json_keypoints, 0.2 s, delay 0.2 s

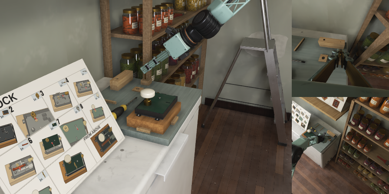R 1102 283 102, 76 -1 -65, -1 -100 0, 4. Camera 592 1430 559, 37 -82 -43, -91 -41 0
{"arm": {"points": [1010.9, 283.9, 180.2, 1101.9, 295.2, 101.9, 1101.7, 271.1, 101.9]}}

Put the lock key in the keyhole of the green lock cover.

{"arm": {"points": [1005.9, 288.9, 225.9, 1096.8, 298.3, 147.5, 1096.7, 278.3, 147.4]}}
